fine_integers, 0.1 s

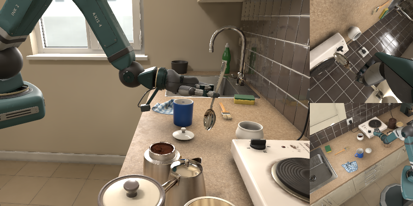R 451 -512 218, 6 -100 -3, 99 7 -16, 0, tips 15 40 124, 17 52 124, 6 45 63. Camera -65 -890 412, 60 73 -33, 77 -64 -1
45059,-51218,21786,10985,13757,-12626,0,1495,3963,12368,1672,5203,12405,647,4527,6300

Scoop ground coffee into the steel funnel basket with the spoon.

50410,-51571,21432,10436,14096,-12268,0,1642,5062,11967,1857,4347,12060,645,4523,6280
